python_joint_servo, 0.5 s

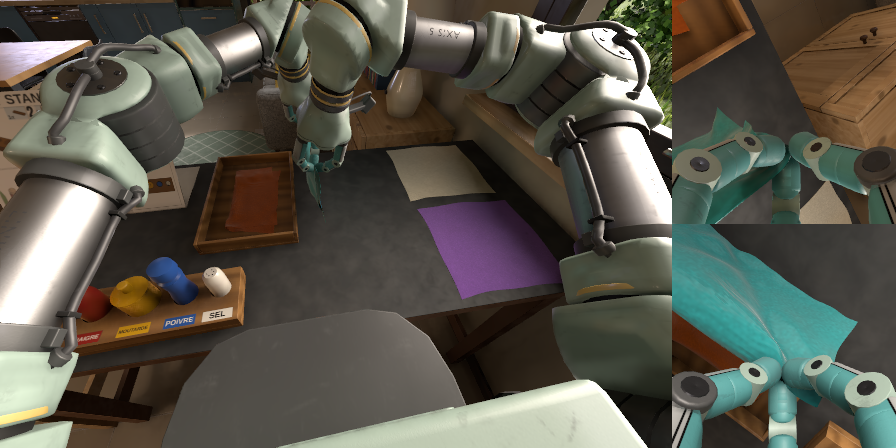R joints 107 26 -86 105 -120 102 51, 516 -44 192, 31 17 -93, -95 6 -30, 3, tips 0 -11 147, 8 3 146, -8 4 146. L joints 105 -4 -96 44 -118 82 28, 730 -47 194, 53 -11 -84, 85 6 53, 4, tips 0 12 147, 8 -4 145, -8 -3 146. Torso joints 243. Base. Head -10 48. Camera 104 -15 477, 65 -12 -75, -17 -98 0
right.servo_j([1.872, 0.455, -1.494, 1.837, -2.094, 1.775, 0.893])
right.gripper.move(0.003)
right.move_thumb(0.000, -0.011, 0.147)
right.move_index(0.008, 0.003, 0.146)
right.move_middle(-0.008, 0.004, 0.146)
left.servo_j([1.831, -0.062, -1.673, 0.768, -2.065, 1.430, 0.495])
left.gripper.move(0.004)
left.move_thumb(0.000, 0.012, 0.147)
left.move_index(0.008, -0.004, 0.145)
left.move_middle(-0.008, -0.003, 0.146)
torso.move(0.243)
base.move(0.000, 0.000, 0.000)
head.move(-0.175, 0.839)

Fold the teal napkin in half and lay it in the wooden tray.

right.servo_j([1.838, 0.422, -1.480, 1.771, -2.118, 1.723, 0.902])
right.gripper.move(0.000)
right.move_thumb(0.000, -0.009, 0.146)
right.move_index(0.004, 0.002, 0.144)
right.move_middle(-0.004, 0.002, 0.144)
left.servo_j([1.816, -0.117, -1.701, 0.604, -2.067, 1.413, 0.373])
left.gripper.move(0.000)
left.move_index(0.004, -0.003, 0.144)
left.move_middle(-0.004, -0.002, 0.144)
head.move(-0.176, 0.839)
